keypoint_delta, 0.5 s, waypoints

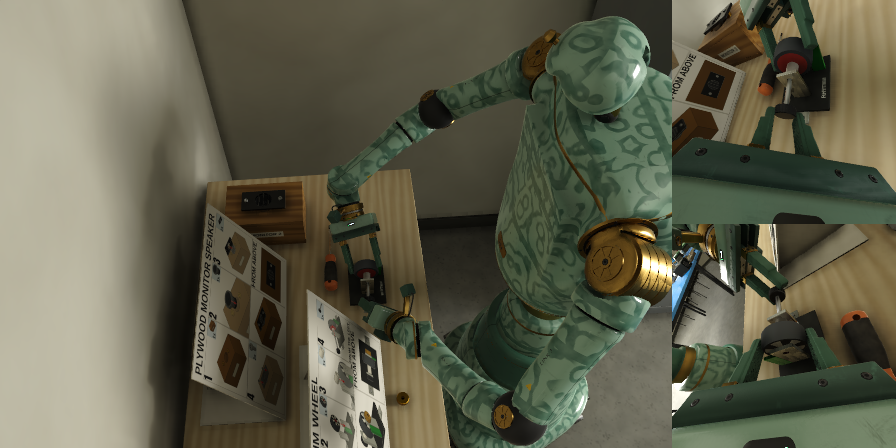R 6 1350 844, 24 55 -80, -94 34 -4, 59. L 13 1355 737, -47 54 70, 77 64 2, 26. Base. Camera 1415, -4 81 58, 100 5 0

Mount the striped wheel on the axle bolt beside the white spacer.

R500501501491502498509495498 L500501512478481500518514501 B500500500
